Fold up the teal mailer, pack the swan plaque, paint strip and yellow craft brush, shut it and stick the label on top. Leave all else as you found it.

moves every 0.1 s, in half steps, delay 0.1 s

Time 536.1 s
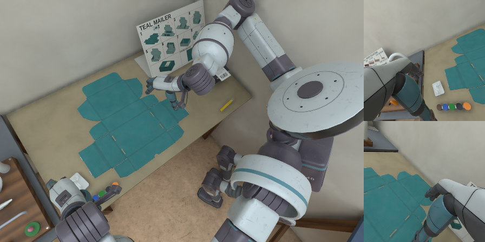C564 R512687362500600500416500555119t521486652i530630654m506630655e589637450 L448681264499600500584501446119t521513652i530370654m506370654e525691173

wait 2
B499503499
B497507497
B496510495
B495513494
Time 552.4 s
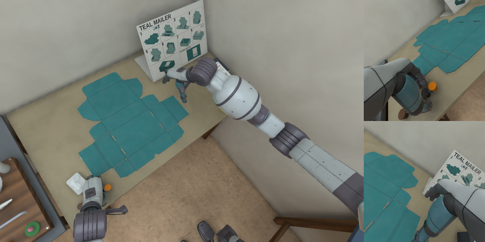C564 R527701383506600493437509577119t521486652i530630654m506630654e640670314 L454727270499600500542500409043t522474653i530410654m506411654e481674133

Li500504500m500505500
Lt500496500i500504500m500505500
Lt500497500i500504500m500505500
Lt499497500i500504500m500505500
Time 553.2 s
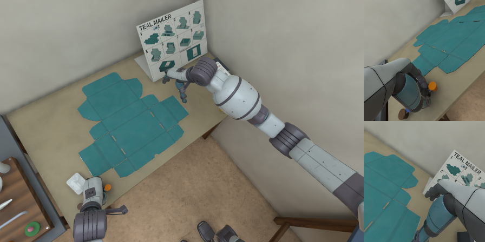C564 R527701383506600493437509577119t521486652i530630654m506630654e640670314 L454727270499600500542500409022t521464653i530421654m506424655e481674133

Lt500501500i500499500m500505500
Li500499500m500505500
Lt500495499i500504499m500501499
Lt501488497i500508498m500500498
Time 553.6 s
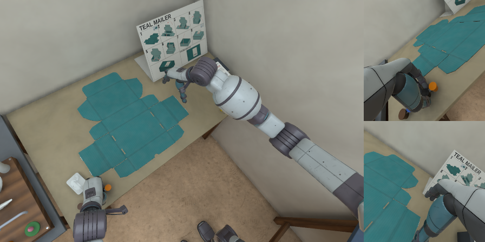C564 R527701383506600493437509577119t521486652i530630654m506630655e640670314 L454727270499600500542500409020t521465653i530421655m506429655e481674133

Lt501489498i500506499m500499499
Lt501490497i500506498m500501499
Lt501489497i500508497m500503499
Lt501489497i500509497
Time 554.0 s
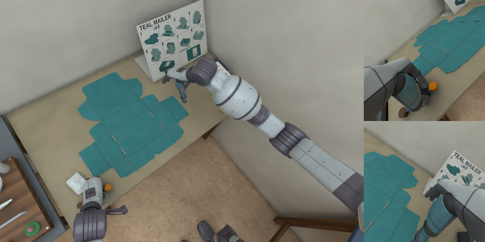C564 R527701383506600493437509577119t521486652i530630654m506630655e640670314 L454727270499600500542500409017t521461653i530422655m506428654e481674133

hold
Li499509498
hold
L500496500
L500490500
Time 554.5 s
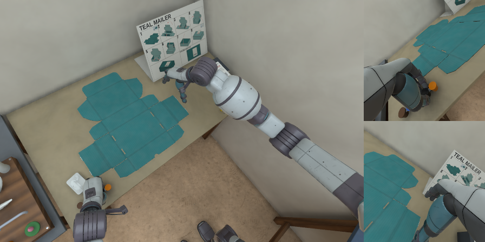C564 R527701383506600493437509577119t521486652i530630654m506630655e640670314 L454727270499600500542500409016t521461653i530422655m506428654e481674133

L497480500
L499472502
L498462503t502488497i500510497
L496454505
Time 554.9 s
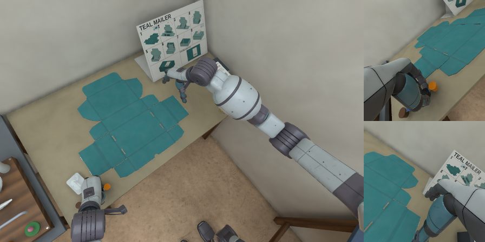C564 R527701383506600493437509577119t521486652i530630654m506630655e640670314 L454723271499600500542501409016t521461653i530422655m506428654e480673133

L496458505t502487497i500511497
Li499511497
hold
L500500500
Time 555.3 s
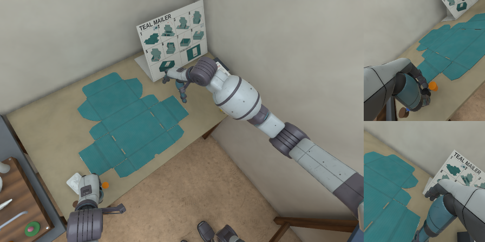C564 R527701383506600493437509577119t521486652i530630654m506630655e640670314 L453716271499600500542500409016t521461653i530422655m506428654e478671133

hold
hold
L476486527500494500500
L451472553500488500500
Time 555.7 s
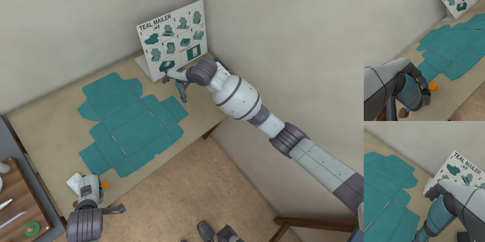C564 R527701383506600493437509577119t521486652i530630654m506630655e640670314 L453716271499600500542500409016t521461653i530422655m506428654e478671133

L434474570500490500500t502486496
L429488574500494500500t503485496i500513496m500503499
L426498577500496500500t503484495
L425500578
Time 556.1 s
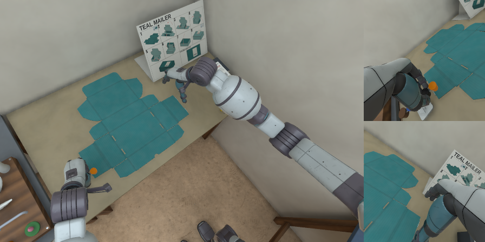C564 R527701383506600493437509577119t521486652i530630654m506630655e640670314 L439712286500600500548500412015t521461653i530422655m506428654e475672149

L422504579
L422504579
L424506580
L425508578
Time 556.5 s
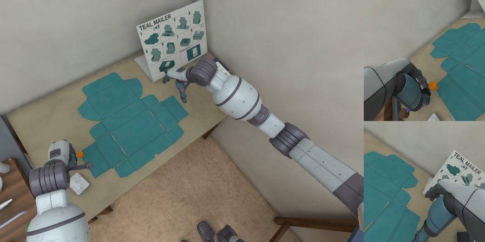C564 R527701383506600493437509577119t521486652i530630654m506630654e640670314 L423712303501600500549499413015t521460653i531422655m506428654e473669170

L430510572
L439516561
L453528547
L467538532
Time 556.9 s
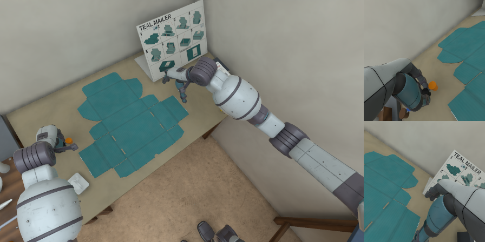C564 R527701383506600493437509577119t521486652i530630654m506630655e640670314 L409715317501600500549499413015t521460653i531422655m506428654e472663190

L478544521
L484546513
L491538508500500503500
L496530502
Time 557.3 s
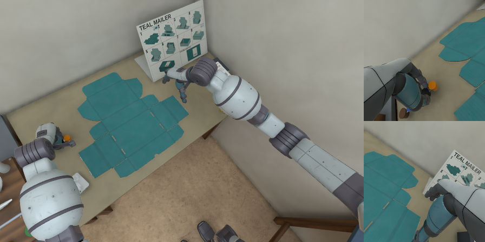C564 R527701383506600493437509577119t521486652i530630654m506630655e640670314 L404724321501600500549500413015t521460653i531422655m506428654e474660200

L500516500
Lt502490498i499510497m501502500
hold
hold
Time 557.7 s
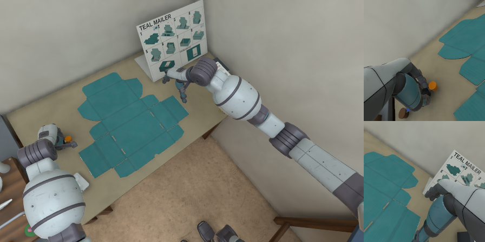C564 R527701383506600493437509577119t521486652i530630654m506630655e640670314 L404727322500600500549500413016t522461653i531422655m506428654e475661202

Lt501492498i499508498m500501499
Lt500497499i500503499
Lt500500499i500499500m500499500
Lt500501500
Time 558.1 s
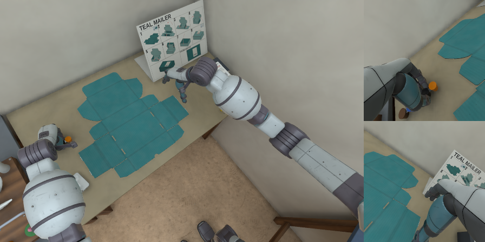C564 R527701383506600493437509577119t521486652i530630654m506630655e640670314 L404727322500600500549500413017t521462653i530422655m506428654e475661202

Li500499500m500498500
Lt500501500i500499500
Lt500502500i500497500m500496500
Lt500506500i500494500m500491500
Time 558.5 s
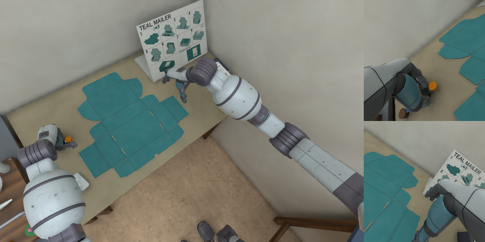C564 R527701383506600493437509577119t521486652i530630654m506630655e640670314 L404727322500600500549500413022t521464653i530419655m506425654e475661202

Lt500509500i500492499m500487500
Lt500510500i500491499m500487500
Lt500509500i499492500m500489500
Lt500505500
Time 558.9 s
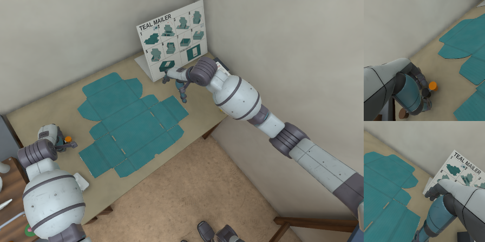C564 R527701383506600493437509577119t521486652i530630654m506630655e640670314 L404727322500600500549500413046t521475653i530409654m506410654e475661202

Lt500502500i500498500
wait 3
L500498500
L500478500
L500456500
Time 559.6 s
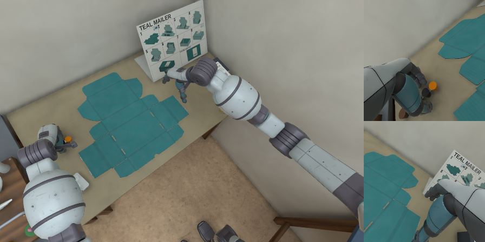C564 R527701383506600493437509577119t521486652i530630654m506630655e640670314 L404727322500600500549500413050t521477653i530407654m506407654e475661202

L508438499e483490479
L522438497e483494474
L543444491498496499500
L561454484497492498500
